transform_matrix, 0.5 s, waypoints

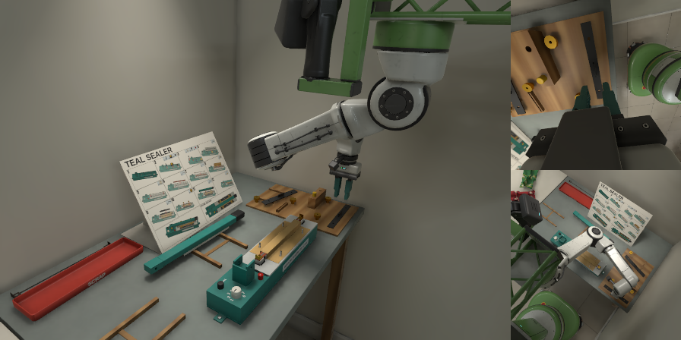R 510 -316 104, 0 0 -100, -100 -1 0, 26. Base. Camera 208 761 617, 49 -79 -37, -84 -54 3
matrix: 0.005 -1.000 -0.001 0.510 -1.000 -0.005 0.001 -0.316 -0.001 0.001 -1.000 0.104; gripper: 0.026
base: 0.000 0.000 0.000

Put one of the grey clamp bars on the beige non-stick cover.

matrix: 0.004 -1.000 0.000 0.511 -1.000 -0.004 0.000 -0.319 0.000 0.000 -1.000 0.064
